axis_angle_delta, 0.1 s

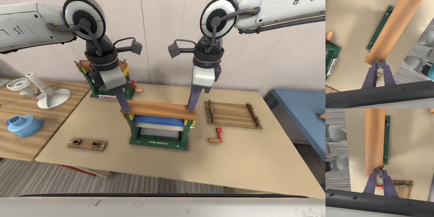R 420 -109 238, 0 0 -100, 97 -22 0, 19. L 409 143 238, 0 0 -100, -84 -53 0, 18. Base. Camera 146 0 548, 63 0 -77, 0 -100 0

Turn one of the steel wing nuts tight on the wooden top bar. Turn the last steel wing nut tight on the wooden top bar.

right position: 0.0 0.1 0.0; rotation: 0.00 0.00 -1.00 1.5; gripper: 4.6
left position: 0.0 0.1 0.0; rotation: -0.02 -0.01 -1.00 1.4; gripper: 4.6
base: 0.0 0.0 0.0
